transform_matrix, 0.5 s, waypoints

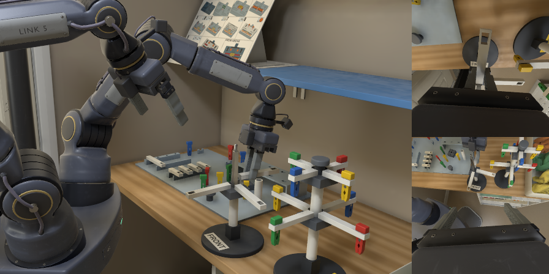R 308 -134 405, 38 41 -83, 73 -68 0, 110. L 514 109 190, -19 -9 -98, 46 -89 0, 17. Base. Camera 405 -973 597, -1 96 -28, 100 1 2
right matrix: 0.571 0.729 0.376 0.308 0.606 -0.684 0.406 -0.134 0.554 -0.004 -0.833 0.405; gripper: 0.110
left matrix: 0.866 0.464 -0.188 0.514 0.454 -0.886 -0.094 0.109 -0.210 -0.004 -0.978 0.190; gripper: 0.017
base: 0.000 0.000 0.000

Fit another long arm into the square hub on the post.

right matrix: 0.575 0.726 0.376 0.308 0.605 -0.687 0.402 -0.134 0.551 -0.003 -0.835 0.405
left matrix: 0.873 0.451 -0.185 0.514 0.441 -0.893 -0.092 0.109 -0.207 -0.001 -0.978 0.178; gripper: 0.009
